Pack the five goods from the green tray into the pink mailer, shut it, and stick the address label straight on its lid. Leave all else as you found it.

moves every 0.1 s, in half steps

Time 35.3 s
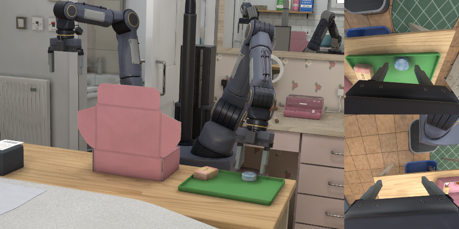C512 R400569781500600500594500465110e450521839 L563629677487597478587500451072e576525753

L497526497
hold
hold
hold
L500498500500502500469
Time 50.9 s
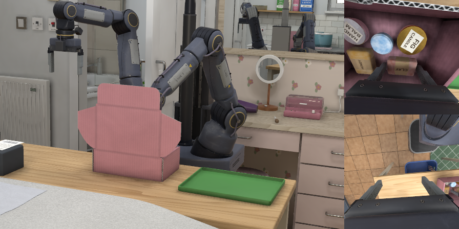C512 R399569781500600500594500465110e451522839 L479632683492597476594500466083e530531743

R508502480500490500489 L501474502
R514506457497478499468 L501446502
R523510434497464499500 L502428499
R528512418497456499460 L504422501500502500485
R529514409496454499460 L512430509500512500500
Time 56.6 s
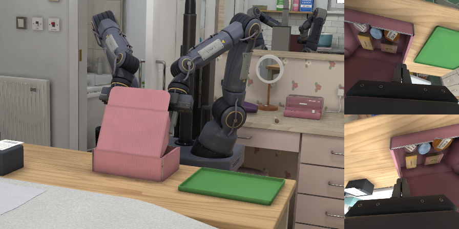C512 R449602708479582447591496458002e434523805 L499602690482582446597505475002e564519765

R505520515477504506500 L503516514478498510500
R504516511480500505500 L504514511481500507500
R503512509487500505500 L503510509487500505500
R504508505491500503530 L501506508492500503500
hold
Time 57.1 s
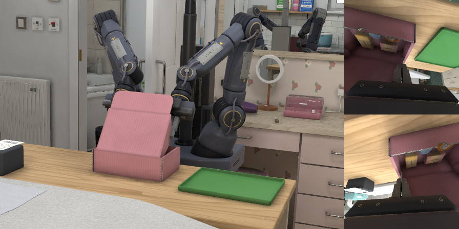C512 R450605710476573436591494459002e435522808 L499605692478573435596507474002e565519768

hold
hold
R501500502
hold
hold
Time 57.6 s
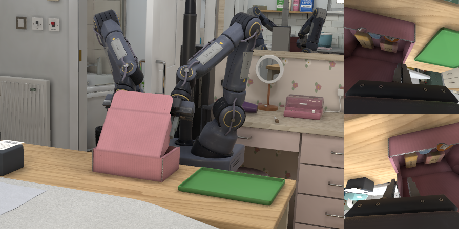C512 R450605710476573436591494459032e435522808 L499605692478574436596506474002e565519768

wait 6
R498498501
hold
hold
hold
R508496523
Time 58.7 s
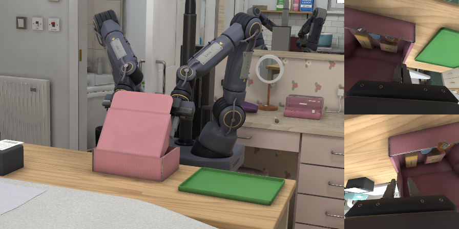C512 R450605710476573436591494459032e435522808 L499605692478574436596506474002e565519768

R515496541
R519496553501500496500
R518496551504500488500
R514496544510498473500
R507494538516496460503
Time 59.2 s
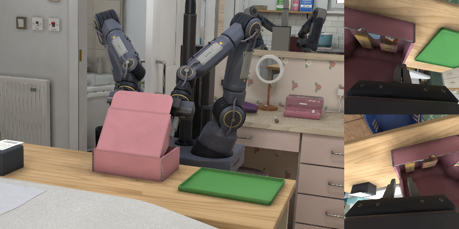C512 R454605721483577438590487459032e434522819 L499605692478574436596506474002e565519768

R502490529517496452500
R497486522516496450500
R493486517517496452500
R490484514517496452500
R488482508516496450500
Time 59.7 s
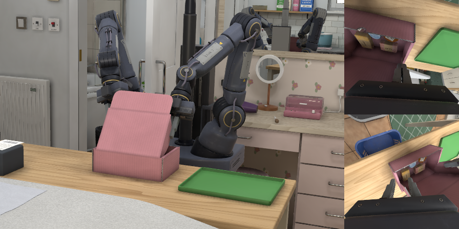C512 R452602727521584451579455457035e434523828 L499605692478574436596506474002e565519768

R487482505516496450500
R485480499515496448500
R482478496516496450500
R480478490516496450500
R479478488516496450500
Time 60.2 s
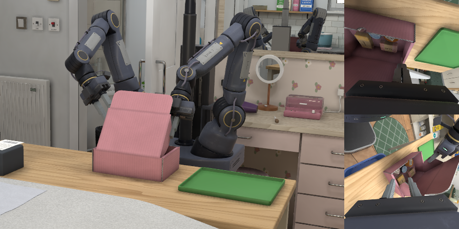C512 R448596726559572463554431451035e432523817 L499605692478574436596506474002e565519768

R480476486516496450500
R482476485516496450500
R486476486516496450500
R490476484517496452500
R494474483517496452500
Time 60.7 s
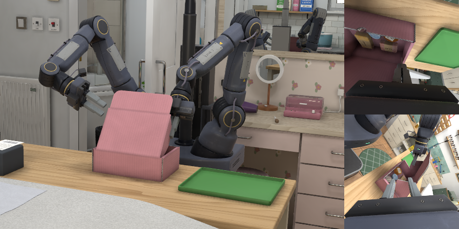C512 R443590722587543474521422441035e423528798 L499605692478574436596506474002e566519768

R498474484514496450500
R504474486516496450500
R506474487516496450500
R511472488517496452500
R511474490515498452500
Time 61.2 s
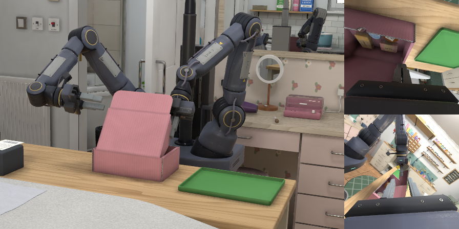C512 R443584717598504481489429430035e415537786 L499605692478574436596506474002e566519768

R512476492514498457500
R511480494513498464500e476526485
R508488497507498478500
R503496501
hold
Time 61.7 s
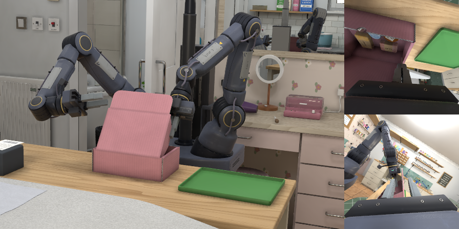C512 R445580716596480482473440425035e411542783 L499605692478574436596506474002e566519768

hold
hold
hold
R505498502
hold
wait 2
